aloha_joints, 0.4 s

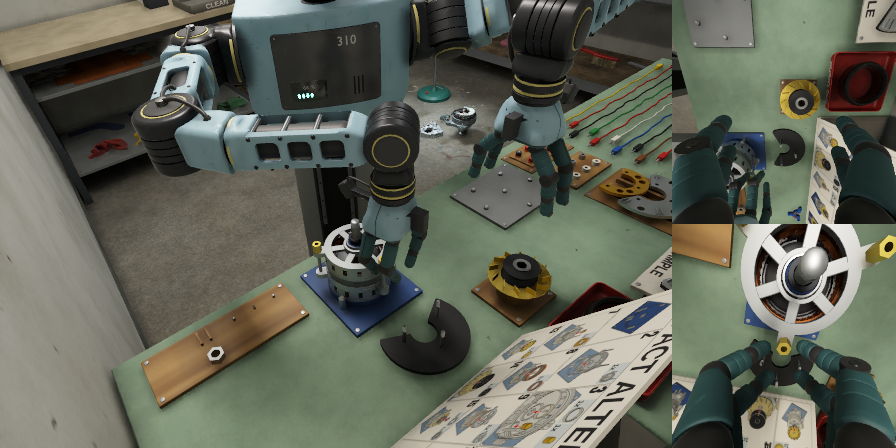R joints 88 6 -87 81 -93 93 121, 456 48 123, 0 0 -100, -69 72 0, 25, tips 18 -21 131, 19 21 131, -19 19 130, -19 -19 130. L joints 129 59 -116 114 -69 90 80, 423 241 220, 0 0 -100, 87 49 0, 108, tips 19 62 132, 19 -62 131, -19 -62 131, -19 63 131. Torso joints 701. Base. Camera 917 -51 611, -76 3 -65, 11 99 -9
[2.245, 1.024, -2.021, 1.985, -1.213, 1.572, 1.393, 0.97, 0.019, 0.062, 0.132, 0.019, -0.062, 0.131, -0.019, -0.062, 0.131, -0.019, 0.063, 0.131, 1.535, 0.111, -1.512, 1.416, -1.617, 1.617, 2.107, 0.23, 0.018, -0.021, 0.131, 0.019, 0.021, 0.131, -0.019, 0.019, 0.130, -0.019, -0.019, 0.130, 0.701, 0.000, 0.000, 0.000]

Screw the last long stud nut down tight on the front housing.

[2.245, 1.023, -2.021, 1.985, -1.213, 1.572, 1.393, 0.97, 0.019, 0.062, 0.131, 0.019, -0.063, 0.131, -0.019, -0.063, 0.132, -0.019, 0.063, 0.132, 1.543, 0.113, -1.524, 1.477, -1.604, 1.612, 1.117, 0.14, 0.019, -0.016, 0.131, 0.019, 0.018, 0.131, -0.019, 0.015, 0.131, -0.019, -0.016, 0.131, 0.701, 0.000, 0.000, 0.000]
